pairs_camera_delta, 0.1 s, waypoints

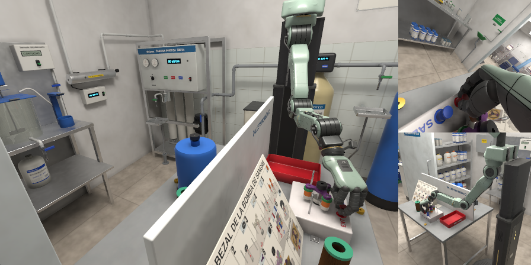R 462 241 629, 0 96 29, 2 29 -96, 4, tips 18 42 148, 31 65 150, 8 66 150, -13 52 67. Base. Camera 576, -5 -92 -38

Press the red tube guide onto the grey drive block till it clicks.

position x=+0 y=-3 z=-1 rotation rx=+0.5 ry=+0.0 rz=-0.2 grip=-4 thumb thumb_x=+3 thumb_y=+21 thumb_z=-7 index index_x=-2 index_y=-9 index_z=-4 middle middle_x=-1 middle_y=-11 middle_z=-5 ring ring_x=+0 ring_y=+0 ring_z=+0 | base forward=+0 left=+0 turn_left=+0.0
